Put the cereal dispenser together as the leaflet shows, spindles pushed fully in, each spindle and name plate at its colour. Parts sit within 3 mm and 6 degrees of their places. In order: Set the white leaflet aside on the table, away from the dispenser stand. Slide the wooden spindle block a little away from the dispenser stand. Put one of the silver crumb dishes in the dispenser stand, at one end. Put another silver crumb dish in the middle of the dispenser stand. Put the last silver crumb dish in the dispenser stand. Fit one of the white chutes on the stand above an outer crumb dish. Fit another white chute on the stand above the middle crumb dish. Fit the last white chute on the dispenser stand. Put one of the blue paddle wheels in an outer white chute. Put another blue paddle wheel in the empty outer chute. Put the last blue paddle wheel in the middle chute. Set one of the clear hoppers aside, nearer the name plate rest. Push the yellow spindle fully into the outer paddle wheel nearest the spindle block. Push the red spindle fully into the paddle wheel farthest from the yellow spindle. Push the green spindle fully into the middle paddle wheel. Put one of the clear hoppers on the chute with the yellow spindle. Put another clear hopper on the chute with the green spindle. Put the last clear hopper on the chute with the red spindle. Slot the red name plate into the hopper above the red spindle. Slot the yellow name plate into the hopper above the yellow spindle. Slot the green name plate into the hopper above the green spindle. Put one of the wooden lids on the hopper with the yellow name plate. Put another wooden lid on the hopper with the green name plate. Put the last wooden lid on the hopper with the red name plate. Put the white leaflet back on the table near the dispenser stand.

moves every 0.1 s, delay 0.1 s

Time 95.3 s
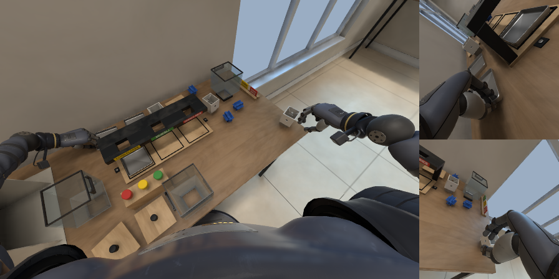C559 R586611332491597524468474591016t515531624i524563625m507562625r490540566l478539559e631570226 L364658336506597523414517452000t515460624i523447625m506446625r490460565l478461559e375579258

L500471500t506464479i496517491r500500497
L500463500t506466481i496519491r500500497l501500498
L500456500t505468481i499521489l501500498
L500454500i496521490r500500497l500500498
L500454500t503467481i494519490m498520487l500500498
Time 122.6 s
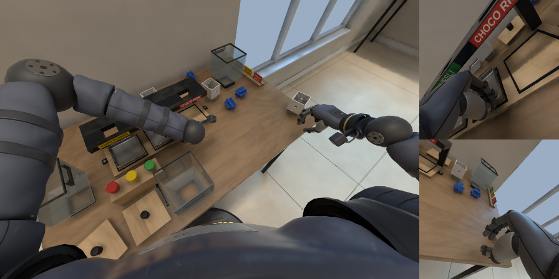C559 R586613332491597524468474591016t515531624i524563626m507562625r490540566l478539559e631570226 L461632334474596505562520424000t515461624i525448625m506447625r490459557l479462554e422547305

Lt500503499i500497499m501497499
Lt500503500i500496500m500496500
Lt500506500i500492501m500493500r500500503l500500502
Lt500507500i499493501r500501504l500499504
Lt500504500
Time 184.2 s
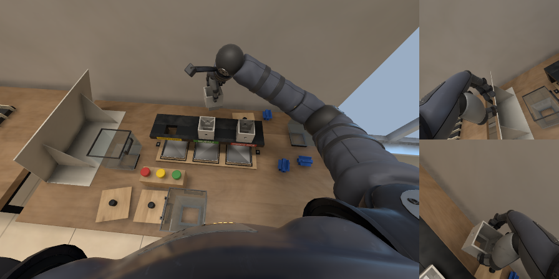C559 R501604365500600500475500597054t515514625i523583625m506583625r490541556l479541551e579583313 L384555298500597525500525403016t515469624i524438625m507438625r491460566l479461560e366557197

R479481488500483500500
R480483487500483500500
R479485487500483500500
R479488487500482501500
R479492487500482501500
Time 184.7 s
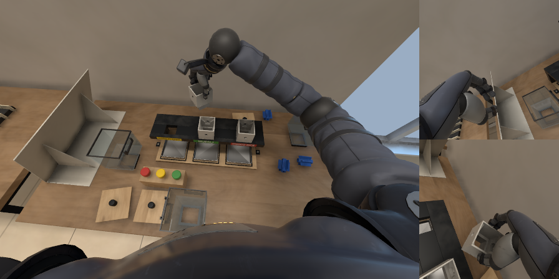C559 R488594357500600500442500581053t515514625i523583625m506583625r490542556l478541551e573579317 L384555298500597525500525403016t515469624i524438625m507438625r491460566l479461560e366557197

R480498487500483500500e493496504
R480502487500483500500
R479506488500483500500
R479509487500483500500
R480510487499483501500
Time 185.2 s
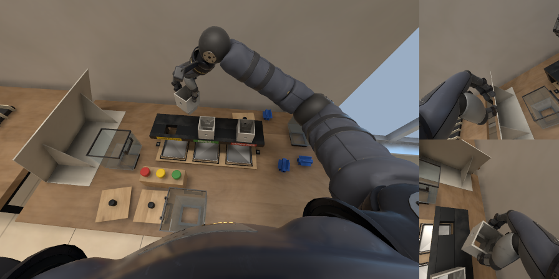C559 R478594351500600500420500560053t515514625i523583625m506583625r490542556l478541551e569578318 L384555298500597525500525403016t515469624i524438625m507438625r491460566l479461560e365557197

R479510487499482501500
R479510487500482500500
R480510487501483500500
R481511488500484500500
R481510488500484500500
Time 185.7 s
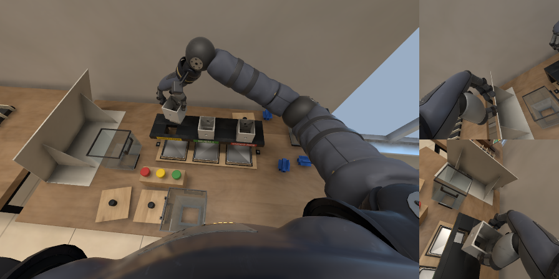C559 R466600344500600500405500531053t515514625i523583625m506583625r490542556l478541551e562580318 L384555298500597525500525403016t515469624i524438625m507438625r491460566l479461560e365557197

R484510490500487501500
R488511492500490501500
R492510494500492500500
R494508496500495500500
R497505498
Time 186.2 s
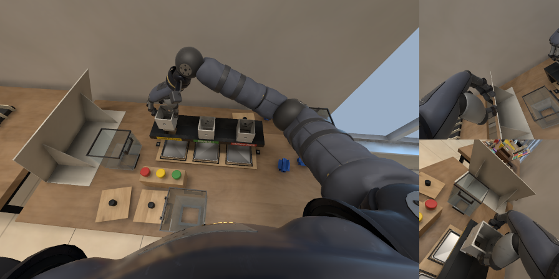C559 R459606339500600500400500510053t515514625i523583625m506583625r490542556l478541551e556582318 L384555298500597525500525403016t515469624i524438625m507438625r491460566l479461560e365557197

hold
R501499500500500500500
hold
R500500500
R500502500500499500500
R501503499500498500500
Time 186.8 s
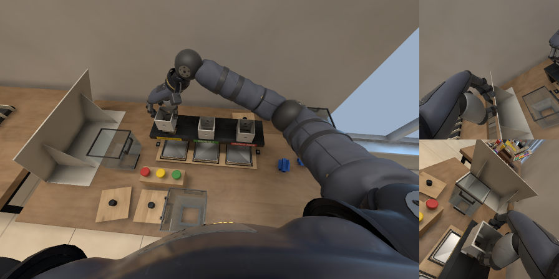C559 R459607339500600500400500509053t515514625i523583625m506583625r490542556l478541551e555583318 L384555298500597525500525403016t515469624i524438625m507438625r491460566l479461560e365557197

R501504499
R501505500
R501506500
R500506500
R500508500
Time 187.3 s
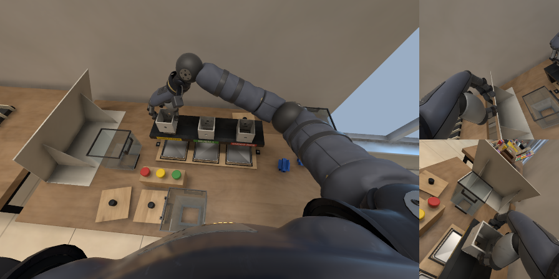C559 R459610339500600500400500507053t515514625i523583625m506583625r490542556l478541551e556584317 L384555298500597525500525403016t515469624i524438625m507438625r491460566l479461560e365557197

R500511500
R500512500
R500511500
R500509500
R500506500
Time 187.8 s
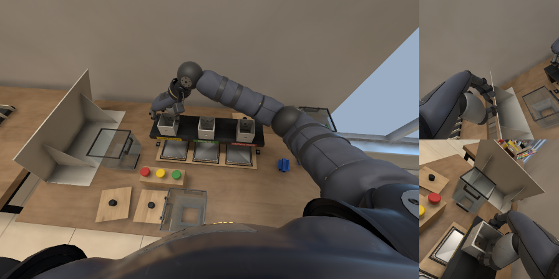C559 R459616339500600500400500507054t515514625i523583625m506583625r490542556l478541551e556587316 L384555298500597525500525403016t515469624i524438625m507438625r491460566l479461560e365557197

R500503500
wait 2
Rt501532492i499483498m501483496r500501500l500501500
Rt500511499i500494500m500494499l500501500
Rt500499500i500501500m500501500r500499500l500499500
Rt500498500i500502500m499502500r500499500l500499500
Rt500497500i500504500m500503500
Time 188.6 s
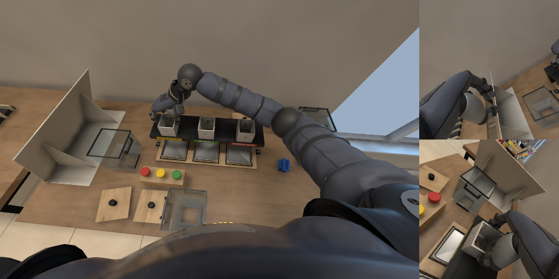C559 R459617339500600500400500507058t515511624i523584625m506584625r490542556l478541551e556587315 L384555298500597525500525403016t515469624i524438625m507438625r491460566l479461560e365557198

Rt500497500i500504500m500504500
Rt500488499i500510500m500510500r500500503l501500501
Rt500491500i500506500m500507500r500499503l501499505
Rt500494500i500502500m501502500r500499507l501499504
Rt500500501i500498500l501498504
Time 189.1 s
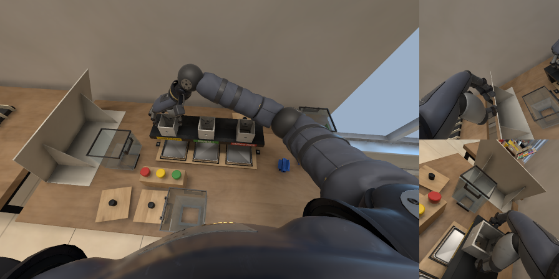C559 R459617339500600500400500507076t515502624i524593626m506593625r490541559l479540553e556588315 L384555298500597525500525403016t515469624i524438625m507438625r491460566l479461560e365557197

Rt500502500i500498500l500499504
Rm500499500r500500502
Rr500500502l500501503
Rr500500502l500500502
R500499500
R500495500
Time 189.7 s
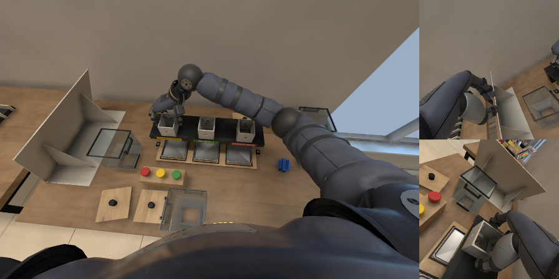C559 R459617339500600500400500507072t515503624i523591626m506591625r490540565l478539559e556588315 L384555298500597525500525403016t515469624i524438625m507438625r491460566l479461560e365557197

R500491500
R500485500
R500480500
R500479499
R500482499
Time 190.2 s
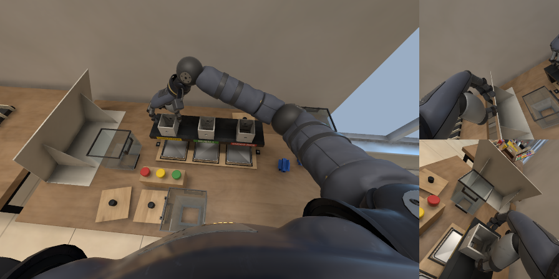C559 R459610339500600500400500507072t515503624i523591626m506591625r490541566l478539560e555584317 L384555298500597525500525403016t515469624i524438625m507438625r491460566l479461560e365557197

R500489500
hold
hold
hold
R506499502500500499500t500508500i500492500m500492500
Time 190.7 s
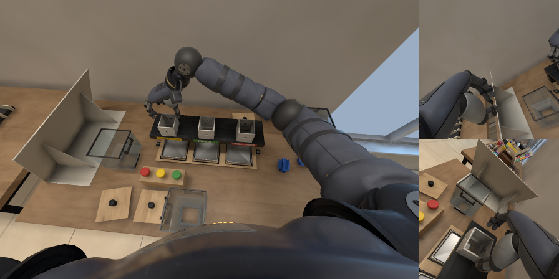C559 R459606339500600500400500507072t515503624i523591626m506591625r490541566l478539560e555583318 L384555298500597525500525403016t515469624i524438625m507438625r491460566l479461560e365557197

R513498505501500498500t500512500i500489500m500488500
R521497508502500497500t500512500i500489500m500488500
R528498511502500496500t500511500i500489500m500488500
R535500515502499495500t500510500i500488500m500488500
R541503517503499494500t500509500i500487500m500487500
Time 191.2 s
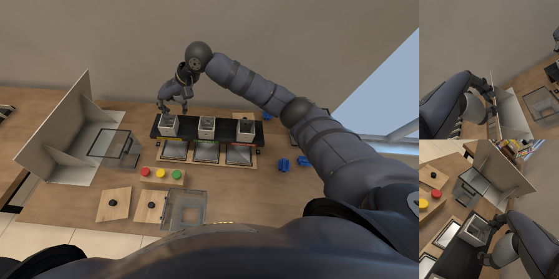C559 R469605343505600503400505507044t515517624i524577626m506575626r490541566l478539560e561581318 L384555298500597525500525403016t515469624i524438625m507438625r491460566l479461560e365557197

R543507518503499494500t500509500i500487500m500488500e529494497
R543511517503499493500t500510500i500494500m500494500e528494496
R542515517503499493500t500503500m500499500
R541518517503500494500t501509497i499493498m500494497r500500499l501501499
R541519517503500494500t500502500i500498500m500498500r500500501l501500500
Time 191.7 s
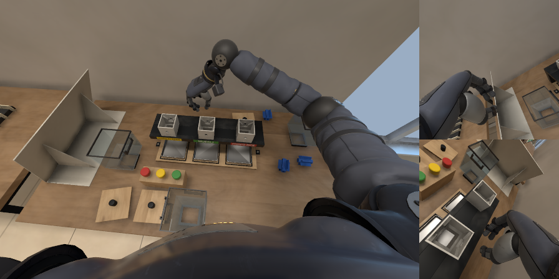C559 R493611353517598509402516506020t515529625i524564626m506563626r490541566l478539560e576579316 L384555298500597525500525403016t515469624i524438625m507438625r491460566l479461560e365557197

R541518517503499494500t500508498i500495499m500495499r499500500l500500499
R541518517503499494500t501516495i499493497m499493497r500500498l500500498
R541519516503500493500t500499501i500501500m500501500r500500501l500500501
R541519516504500493500r500500501l500500501
R540518517504499494500
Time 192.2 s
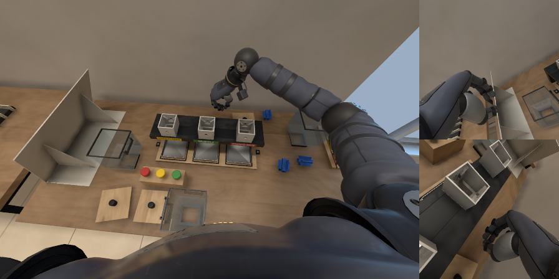C559 R519622364529594516404529507008t516536623i523559625m506559624r490540566l479539559e590579310 L384555298500597525500525403016t515469624i524438625m507438625r491460566l479461560e366557197

R540518517503499494500
R541519517503499494500
R541519517503499494500
R541519517504500494500
R540519516504500494500e511497494
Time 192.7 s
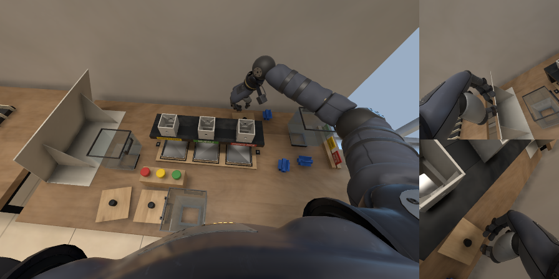C559 R542632374539589522408539508014t515532625i523561625m506561625r490540566l478539560e597579306 L384555298500597525500525403016t515469624i524438625m507438625r491460566l479461560e365557197

R540518516503499494500
R539517516503499494500
R537517515503499495500
R531514513503500496500
R525511510503500496500
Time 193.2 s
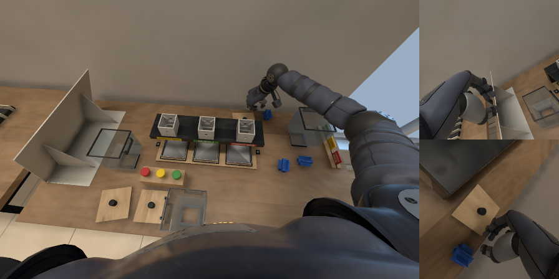C559 R561641382547584526412546509014t515532625i523561625m506561625r490540566l478539560e600579304 L384555298500597525500525403016t515469624i524438625m507438625r491460566l479461560e365557197

R518508507
R512506505501500498500
R506503502
hold
hold
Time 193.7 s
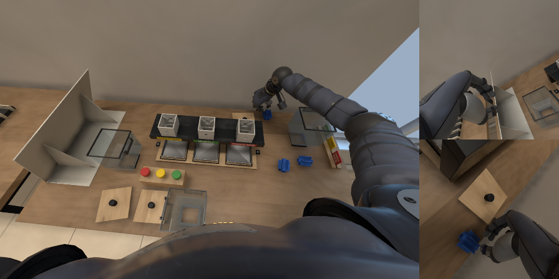C559 R569644385550582528414550510014t515532625i523561625m506561625r490540566l478539560e601579303 L384555298500597525500525403016t515469624i524438625m507438625r491460566l479461560e365557197

hold
R502503500
R504508500
R505512500
R507513500
R507512499501500499500
